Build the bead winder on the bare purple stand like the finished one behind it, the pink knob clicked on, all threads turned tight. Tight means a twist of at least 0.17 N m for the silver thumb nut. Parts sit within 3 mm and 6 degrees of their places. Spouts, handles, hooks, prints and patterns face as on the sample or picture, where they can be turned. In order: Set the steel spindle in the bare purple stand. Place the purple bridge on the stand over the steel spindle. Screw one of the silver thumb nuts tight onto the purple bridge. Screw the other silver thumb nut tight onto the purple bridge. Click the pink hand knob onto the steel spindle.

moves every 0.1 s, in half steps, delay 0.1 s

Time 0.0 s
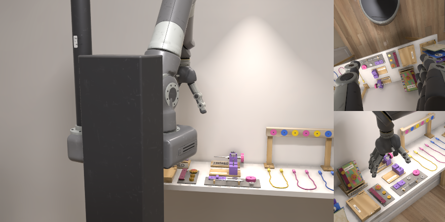C510 R516566654500600500414500551152t500408676i530590678m500590678r470590678e512450567

hold
B504500500
B514500500
B528500500
B540500500
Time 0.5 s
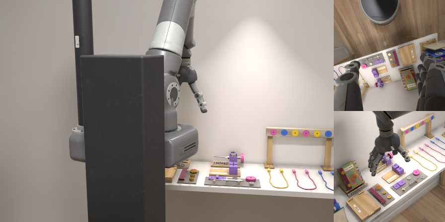C510 R519565659500600500414500551152t500408676i530590678m500590678r470590678e515450572

B550500499
B557500499
B560500499
B559500499
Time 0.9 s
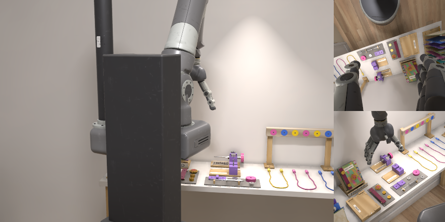C510 R532566680500600500414500551152t500408676i530590678m500590678r470590678e528450593

B555500499
B548500500
B538500500
B526500500
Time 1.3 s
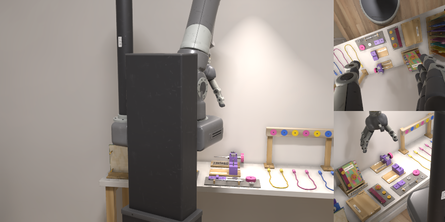C510 R543566699500600500414500552152t500408676i530590678m500590678r470590678e539450611

B513500500
hold
hold
hold
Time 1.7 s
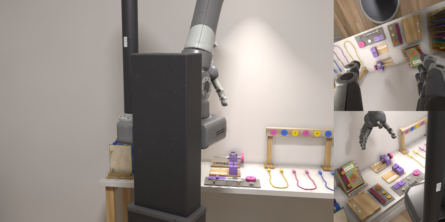C510 R545565701500600500414500552152t500408676i530590678m500590678r470590678e541450614

hold
hold
hold
hold
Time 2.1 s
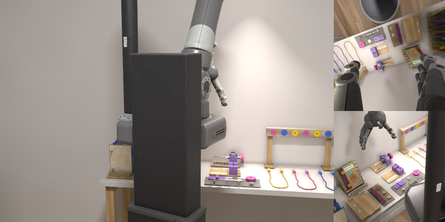C510 R545566701500600500414500552152t500408676i530590678m500590678r470590678e541450614

Ri500504499r500504499
Ri500514494r500514494
Ri500522488r500522488
Ri500520488r500520488
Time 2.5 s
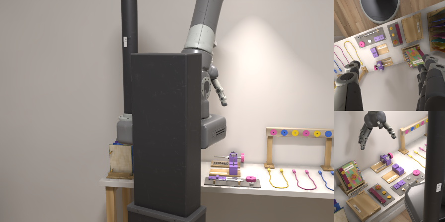C510 R545566701500600500414500552152t500408676i530602673m500590678r470602673e541450614

Ri500516489r500516489
Ri500515489r500515489
Ri500511491r500511491
hold
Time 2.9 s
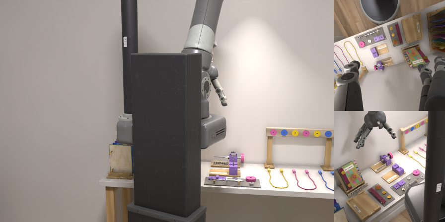C510 R545566701500600500414500552152t500407676i530622659m500590678r470622659e541450614

Rt500502500m500499500
R502504498t500510500m500490500
R505508491500498500500t500512500m500488500
R513524478500494500500t500511499m500489499
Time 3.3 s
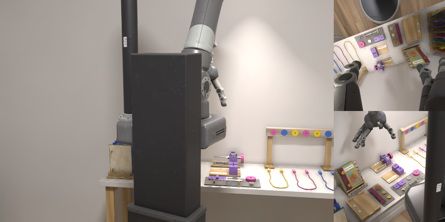C510 R545567700500600500414500551143t500415677i530625657m500581679r470625657e541450614

R520542462500490500500t500509499m500490499
R528558449500486500500t500507500m500489500
R535568440500484500500t500507500m500488500
R536574436500484500500t500507500m500488500
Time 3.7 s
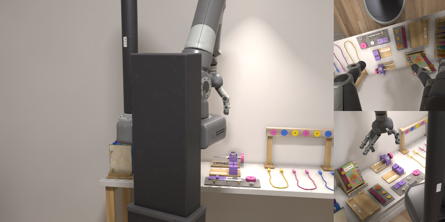C510 R551579690500600500409500542120t500425676i530625657m500568678r470625657e544450612

R536574436500484500500t500507500m500488500
R535574438500484500500t500507500m500488500
R535574438500484500500t500508500m500495500
R536574436500484500500t500509500m500495500
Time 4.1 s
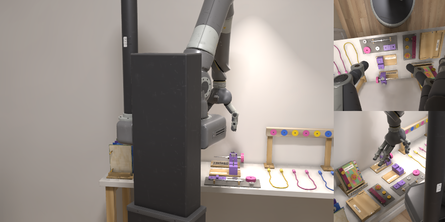C510 R559596676500600500405500530099t500433676i530625657m500555678r470625657e551452612

R535576438500484500500t500509500
R533578442502484500500t500510499
R532580444502484498500t500502500i500499501m500492500r500499501
R528584449500484498500t500498500i500501500m500499500r500501500
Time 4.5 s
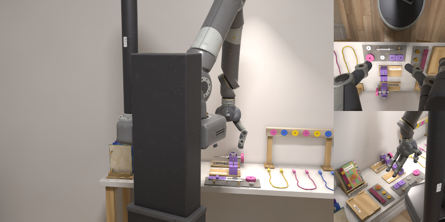C510 R567614663500600500402500518087t500442676i530625657m500552678r470625657e560458615

R523588454500486500500t500502500m500501500
R518590463500488500500t500504500
R516586473500490498500t500501500i500499501m500501500r500499501
R510564486500492498500t500511500i500497502m500482498r500497502
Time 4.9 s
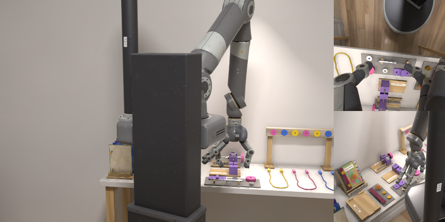C510 R572634654499600500400499508086t500443676i530624657m500552678r470624657e567470625

R503538495t500501500i500500499m500499500r500500499
R500516498t500502500i500501499m500504500r500501499
hold
hold
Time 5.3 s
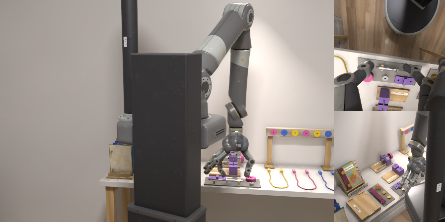C510 R572639653500600500400500506082t500446676i530625657m500551678r470625657e567474629

hold
R504508499
R508518499
R508530501
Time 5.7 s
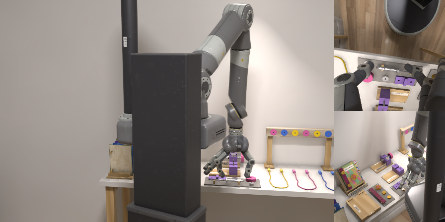C510 R573641653500600500400500506083t500446676i530625657m500552678r470625657e568476631

R506534501
R502526500
R500514500
R501506504
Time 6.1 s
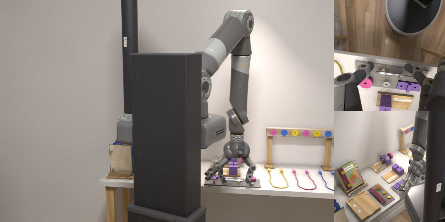C510 R573646653500600500400500506083t500446676i530625657m500552678r470625657e569480635

R501500508
R502500514
R503500520
R503500522
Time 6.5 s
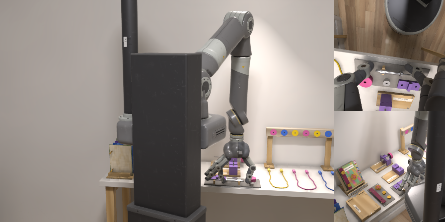C510 R574647656500600500400500506083t500446676i530625657m500552678r470625657e569481635

R503500520
R502500514
R502500510
hold
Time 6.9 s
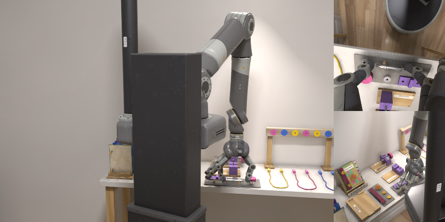C510 R574647660500600500400500506083t500446676i530625657m500552678r470625657e570482635

hold
Rt500504500m500496500
Rt500505500m500495500
Rm500495500
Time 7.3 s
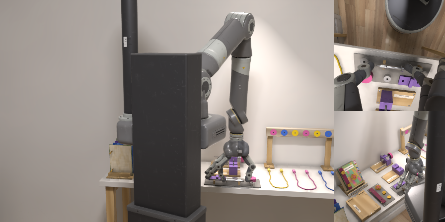C510 R574647660500600500400500506079t500448676i530625657m500550678r470625657e570482635

Rt500505500m500495500
Rt500500499m500500501
Rt500504499i500498501m500493499r500498501
Rt500508499i500494505m500486498r500494505
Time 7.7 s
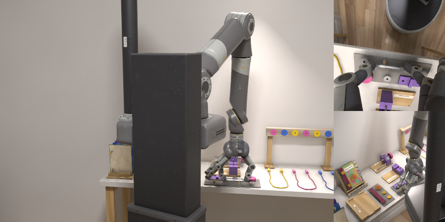C510 R574647660500600500400500506076t500450676i530624657m500549678r470624657e570482635

R500500502t500512499i500493506m500480497r500493506
Ri500492506r500492506
Ri500492506m500484498r500492506
Rt500505500i500492506m500491500r500492506
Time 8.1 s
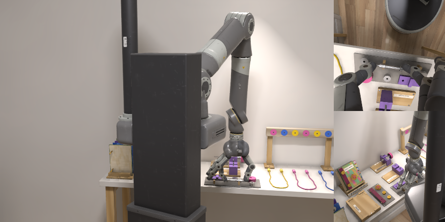C510 R574646660500600500400500506069t500453676i530615665m500546678r470615665e570482635

Ri500492505m500493500r500492505
Ri500496503r500496503
R502502500t500503500i500499500m500491499r500499500
R502498500
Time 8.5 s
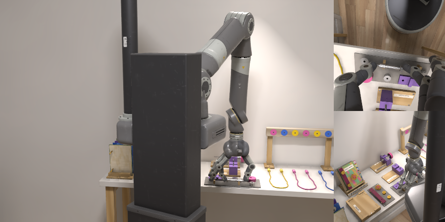C510 R574646660500600500400500506070t500453676i530609669m500547678r470609669e570482635

R500494502i500502498r500502498
R501478504t500505500i500503499m500491499r500503499
R504462512t500506499i500502499m500493499r500502499
R508450537t500508499i500500501m500493499r500500501
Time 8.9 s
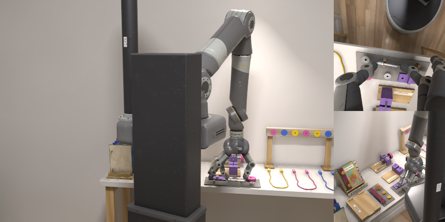C510 R575641661500600500400500506057t500457676i530612667m500537677r470612667e570478631

R512448563500498500500t500501500i500505496m500501501r500505496
R509468547t500504500i500513490m500497501r500513490
Rt500504501m500497502
Rm500496501
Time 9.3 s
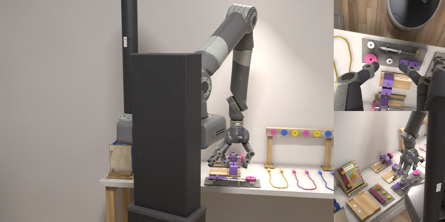C510 R576634670500600500400500506049t500462675i530622659m500534678r470622659e571476628

R500500500t500504500m500495500
Rt500505500m500494500
R500500500t500505500m500494500
Rt500505500m500495500
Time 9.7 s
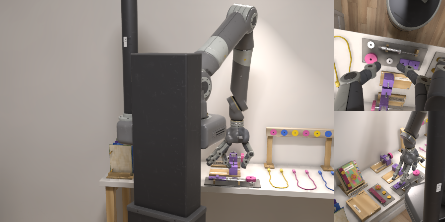C510 R576634670500600500400500506038t500467676i530623658m500528678r470623658e571476628

Rt500505500m500494500
Rt500505500m500494500
Rt500505500m500494500
Rt500505500m500494500
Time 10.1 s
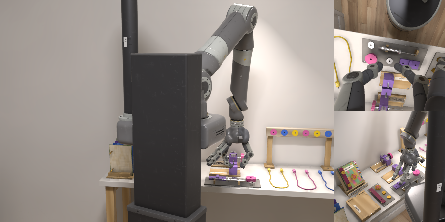C510 R577634670500600500400500506025t500473676i530623658m500521678r470623658e571476628

Rt500505500m500494500
Rt500505500m500494500
Rt500505500m500494500
Rt500505500m500494500
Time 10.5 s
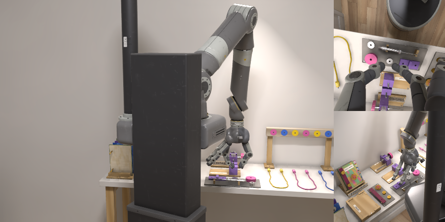C510 R576634670500600500400500506014t500478676i530623658m500515678r470623658e571476628

Rt500505500m500494499
Rt500505500m500494499
Rt500504500m500495500
Rt500505500m500497500
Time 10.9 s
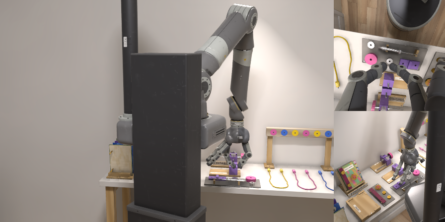C510 R576634670500600500400500506002t500483676i530623658m500508678r470623658e571476628

Rt500498500m500509500
R499500494t500489500m500518500
R497502482500502500500t500480500m500525500
R496508460500504500500t500474500m500528500
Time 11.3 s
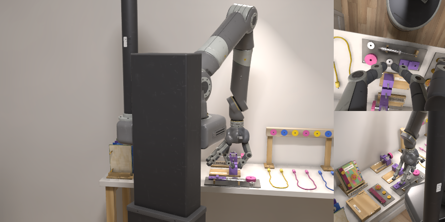C510 R576635668500600500400500506023t500476676i530623658m500522678r470623658e571475628

R495516442500504500500t500471500m500528500
R494524436500504500500t500477500m500522500
R495530442500504500500
R496526464500504500500
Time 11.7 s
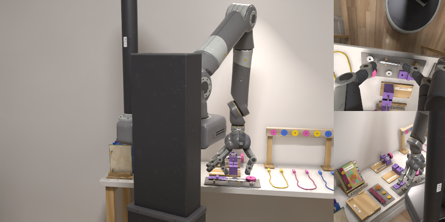C510 R575640655500600500400500509078t500449676i530623658m500550678r470623658e570475629

R500518486
Rt500498500
R500502500
hold
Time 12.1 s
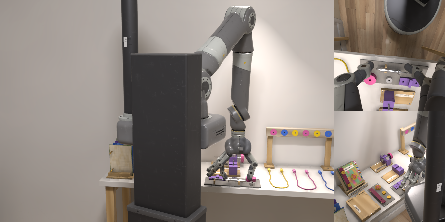C510 R575642654500600500401500510083t500446676i530623658m500552678r470623658e570477630

hold
R500508500500500502500
R500518500501500504500
R502526500501500504500
R500528500
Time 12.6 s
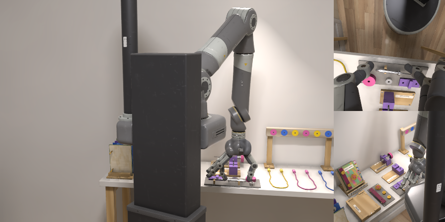C510 R575645654498600500401498510083t500446676i530623658m500552678r470623658e573480631

R498522500
R500512502
R502506502
R503502506
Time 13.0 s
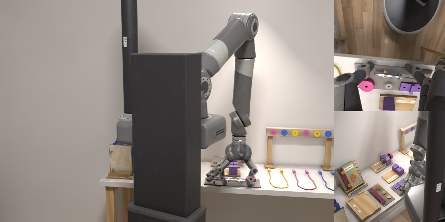C510 R575649654498600500401498510083t500446676i530623658m500552678r470623658e573483633

R502500514
R501498520
R503500522
R505500521
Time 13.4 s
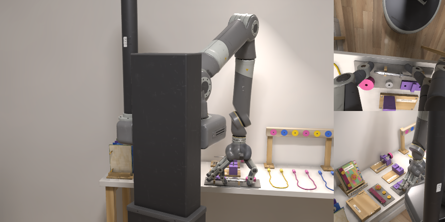C510 R575649657498600500401498510083t500446676i530623658m500552678r470623658e574484633

R502500516
R501500508
R500500502
hold
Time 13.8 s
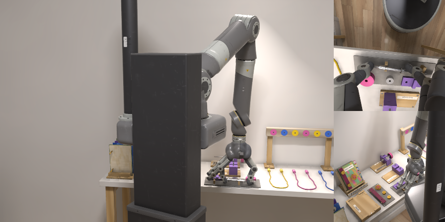C510 R576649660498600500401498510083t500446676i530623658m500552678r470623658e574485633

Rt500504500m500496500
Rt500505500m500495500
R500500502m500495500
Rt500499500m500499500
Rt500504499i500500499m500493499r500500499
Rt500509499i500497503m500486498r500497503
